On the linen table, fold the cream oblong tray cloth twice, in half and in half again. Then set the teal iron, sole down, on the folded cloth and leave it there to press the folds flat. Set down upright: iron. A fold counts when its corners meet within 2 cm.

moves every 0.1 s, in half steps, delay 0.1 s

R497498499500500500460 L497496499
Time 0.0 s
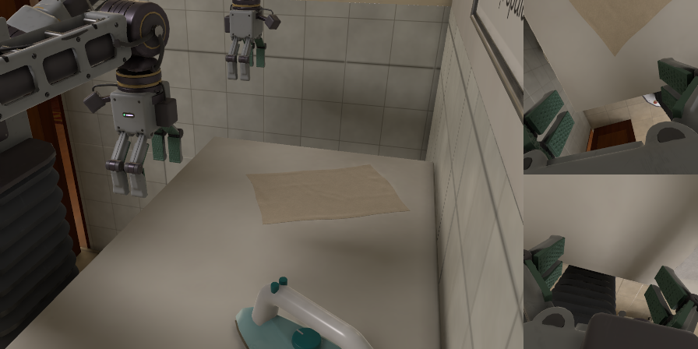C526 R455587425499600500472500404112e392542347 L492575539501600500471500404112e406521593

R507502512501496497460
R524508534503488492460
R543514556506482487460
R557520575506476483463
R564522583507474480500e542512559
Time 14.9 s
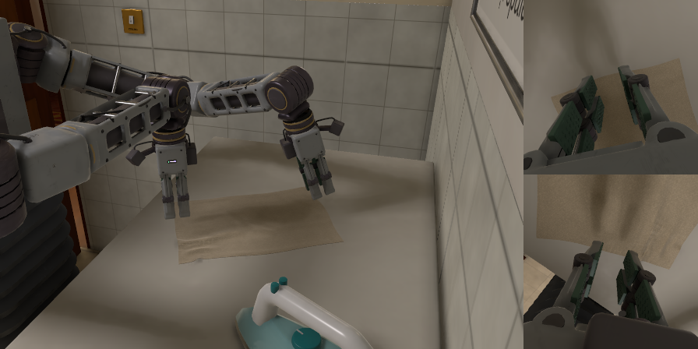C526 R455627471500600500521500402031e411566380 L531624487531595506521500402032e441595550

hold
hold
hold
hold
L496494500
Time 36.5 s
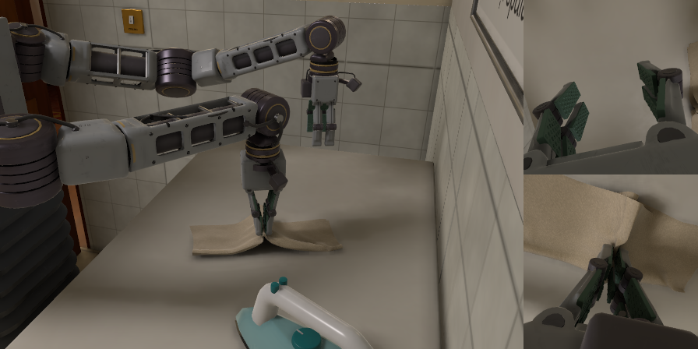C526 R500627458500600500599500511006e414567403 L535607522501600500505500400076e444580557

R496402500
R496404500e496452519
R493410498e498452518
R477434496501500497500e499472485 Le505496490
R459462494500500496500
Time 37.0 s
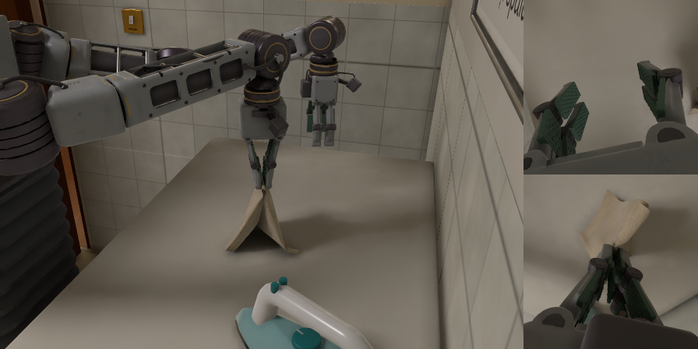C526 R499601459500600500599500511006e415555403 L535607522500600500505500400076e444580557

R449494490500500496500
R447512490502500493500
R443538492502500493500
R441550493502500493500
R437558492502500493500e487528443
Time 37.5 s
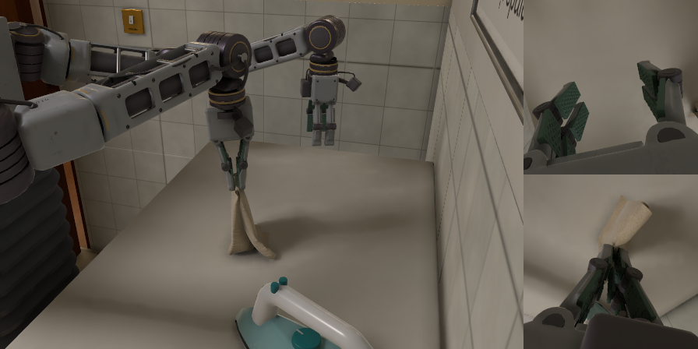C526 R485605457507600501599493511006e413557384 L535607522501600500505500400076e444580557

R433562492502500493500e484528446
R432562490501500491500
R431562492501500491500
R431562492501500491500
R428556491503500490500
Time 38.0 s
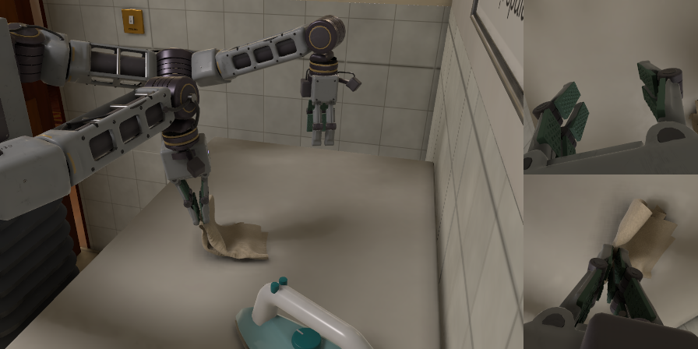C526 R467623455516599502598484511006e407565368 L535607522501600500505500400076e444580557

R425552490502500489500
R437540492500500489500
R450526493501500491500
R471514496
R489504498
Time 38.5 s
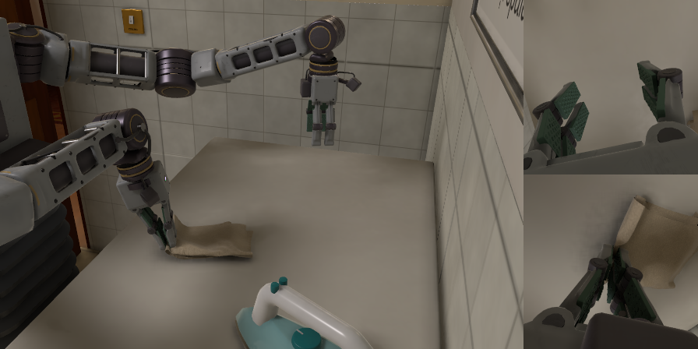C526 R451635453526597503596474511006e401572357 L535607522501600500505500400076e444580557

R497498499500500500500
hold
hold
R497472497500500504500
R495446498499500509500e507474506
R496426500499500513500e511462511
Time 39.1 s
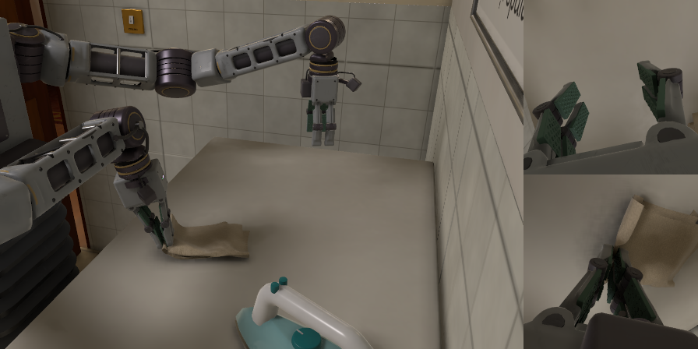C526 R451631453524597503597476510006e401572357 L535607522501600500505500400076e444580557

R496414500498500516500
R494408500498500518500
R493404498498500518500
R493406498498500516500
R493410498498500516500
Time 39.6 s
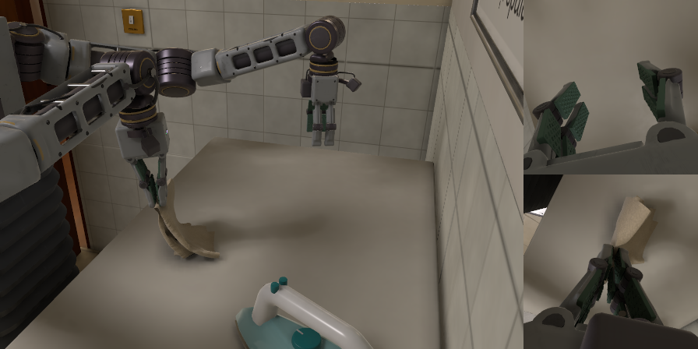C526 R450607453509600501599491511006e403561360 L535607522501600500505500400076e444580557

R495430498499500513500
R496454500499500509500
R497478499
R497492499
hold
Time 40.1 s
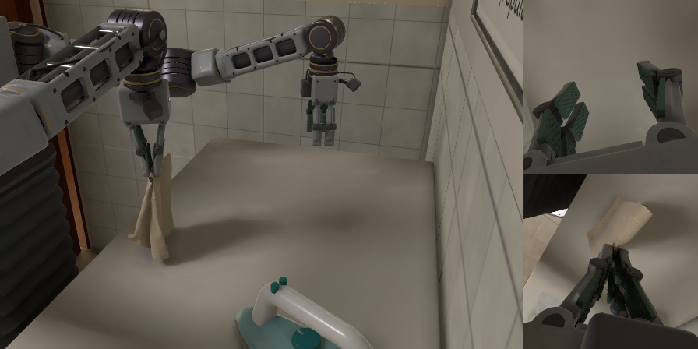C526 R449594453500600500599500511006e405555364 L535607522501600500505500400076e444580557

hold
hold
hold
hold
hold
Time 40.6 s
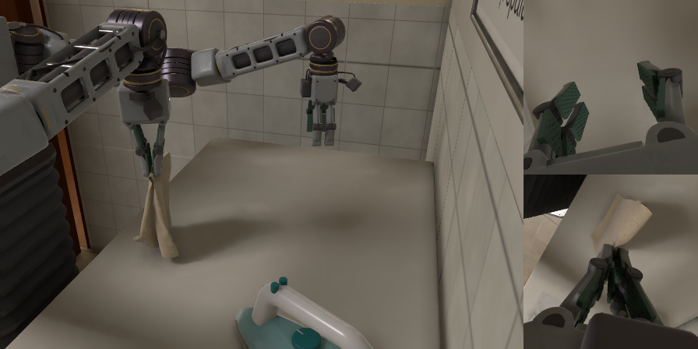C526 R449594453500600500599500511006e405555364 L535607522501600500505500400076e444580557

hold
hold
hold
hold
hold
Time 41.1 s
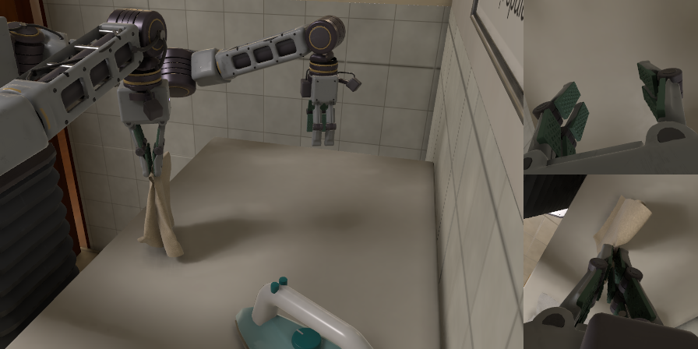C526 R449594453500600500599500511006e405555364 L535607522501600500505500400076e444580557

hold
hold
hold
hold
hold
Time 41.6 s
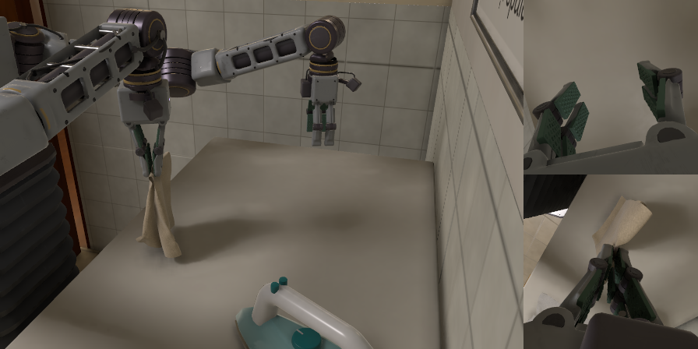C526 R449594453500600500599500511006e405555364 L535607522501600500505500400076e444580557

hold
hold
hold
R515506499e503496507
R535518502
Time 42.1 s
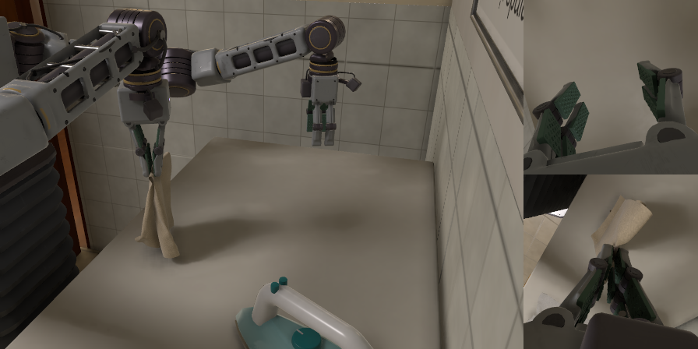C526 R450595453500600500599500511006e405555364 L535607522501600500505500400076e444580557

R553526505
R565526507
R571524507
R573522506
R571522505
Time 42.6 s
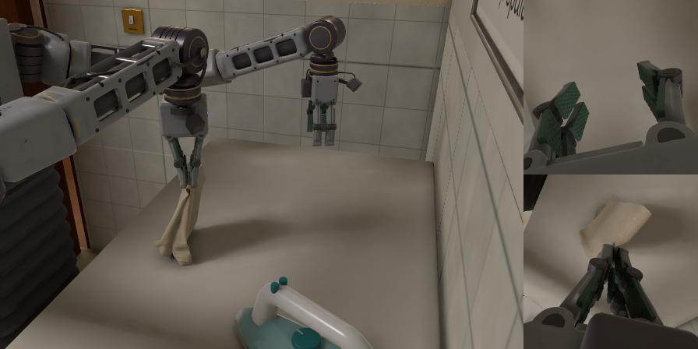C526 R467602455499600500599501511006e409557372 L535607522501600500505500400076e444581556

R571526505
R569532506e515508556
R565540507e515508561
R558546506
R553552503
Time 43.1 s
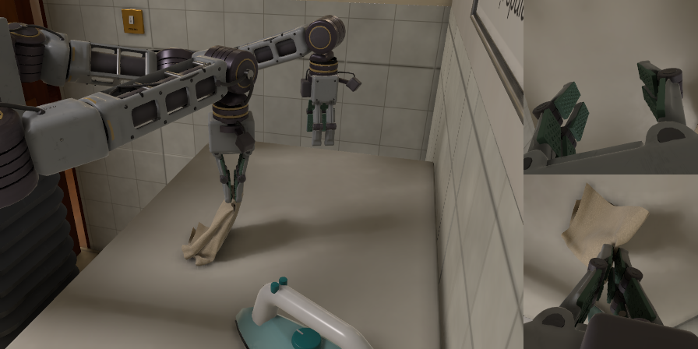C526 R487612457499600500599501511006e413559386 L535607522501600500505500400076e444580557

R548558503
R544562502
R537568503
R531566503
R520552503
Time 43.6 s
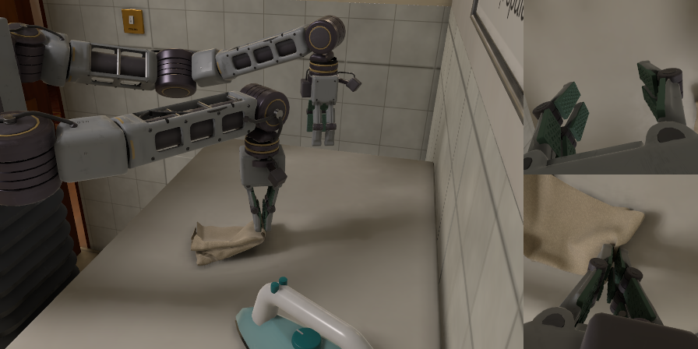C526 R500630458499600500599501511006e415566402 L535607522501600500505500400076e444580557

R511534500
R504516499
hold
R495498498500500500500
hold
